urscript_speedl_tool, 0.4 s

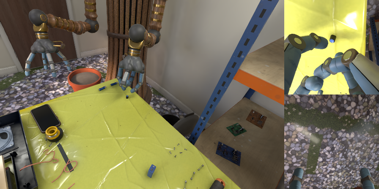R -505 531 787, 7 95 -30, -78 -14 -61, 195, tips 0 -110 179, 109 0 179, 0 109 179, -109 0 179. L -25 512 644, -10 95 -29, 30 31 90, 0, tips 0 -27 140, 22 0 179, 0 -34 124, -23 0 179. Camera 1331, 6 65 76, 100 -10 0

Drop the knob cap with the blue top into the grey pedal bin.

speedl(in_tool([0.000, 0.000, 0.000, 0.00, 0.00, 0.00]), a=5) # right
rq_move(0) # right
set_thumb([0.000, 0.000, 0.000]) # right
set_index([0.000, 0.000, 0.000]) # right
set_middle([0.000, 0.000, 0.000]) # right
set_ring([0.000, 0.000, 0.000]) # right
speedl(in_tool([-0.002, 0.003, 0.084, 0.00, 0.00, 0.00]), a=5) # left
rq_move(255) # left
set_thumb([0.000, 0.000, 0.000]) # left
set_index([0.000, 0.000, 0.000]) # left
set_middle([0.000, 0.000, 0.000]) # left
set_ring([0.000, 0.000, 0.000]) # left
